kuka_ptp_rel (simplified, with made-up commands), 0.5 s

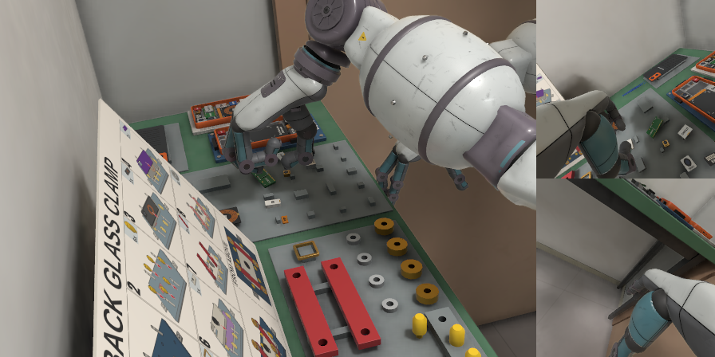R joints -16 13 -15 121 -6 -62 20, 351 -147 677, -9 -2 -100, 100 3 -9, 119, tips 21 -14 152, 30 130 154, 6 130 154. L joints 41 32 -48 114 13 -90 60, 630 97 906, 1 0 -100, -99 -16 -1, 13, tips 24 -34 133, 26 -80 135, 8 -54 93. Torso joints 553. Base. Camera 585 902 1407, 6 -84 -54, -99 1 -11

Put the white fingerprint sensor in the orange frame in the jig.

L: PTP_REL {A1 -0.86, A2 1.85, A3 1.02, A4 -0.20, A5 1.12, A6 2.23, A7 -1.09}
L: GRIP(12.0)
L: SET_thumb({thumb_x -0.9, thumb_y -1.5, thumb_z 0.8})
L: SET_index({index_x -1.0, index_y -2.0, index_z 0.0})
L: SET_middle({middle_x 0.0, middle_y 0.0, middle_z 1.9})
